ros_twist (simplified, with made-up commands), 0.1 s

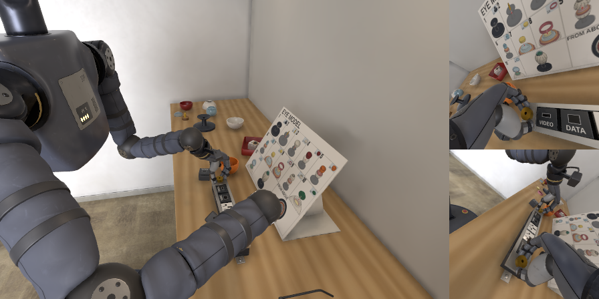R 482 -109 61, 0 0 -100, -17 98 0, 21, tips 15 29 124, 24 66 125, 6 65 125, -10 40 65, -21 39 58. L 443 175 61, 0 0 -100, -74 -67 -1, 25, tips 15 -24 124, 24 -65 125, 6 -64 125, -10 -40 66, -22 -39 60. Base. Camera 416 -594 610, 5 87 -49, 100 -6 -1

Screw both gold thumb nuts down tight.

right_twist: {linear: {x: -0.003, y: -0.004, z: 0.003}, angular: {x: 0.00, y: 0.07, z: -1.78}}
right_gripper: {position: 0.006}
right_thumb: {thumb_x: -0.005, thumb_y: -0.035, thumb_z: 0.006}
right_index: {index_x: 0.000, index_y: 0.000, index_z: 0.000}
right_middle: {middle_x: 0.001, middle_y: 0.015, middle_z: 0.006}
right_ring: {ring_x: 0.000, ring_y: 0.000, ring_z: -0.012}
right_little: {little_x: 0.000, little_y: 0.000, little_z: 0.000}
left_twist: {linear: {x: -0.001, y: -0.004, z: -0.003}, angular: {x: 0.00, y: 0.03, z: -1.75}}
left_gripper: {position: 0.006}
left_thumb: {thumb_x: 0.014, thumb_y: -0.064, thumb_z: -0.012}
left_index: {index_x: 0.000, index_y: 0.034, index_z: 0.000}
left_middle: {middle_x: 0.000, middle_y: 0.031, middle_z: -0.002}
left_ring: {ring_x: 0.000, ring_y: 0.000, ring_z: -0.010}
left_little: {little_x: 0.000, little_y: 0.000, little_z: 0.000}
cmd_vel: {linear: {x: 0.000, y: 0.000}, angular: {z: 0.00}}
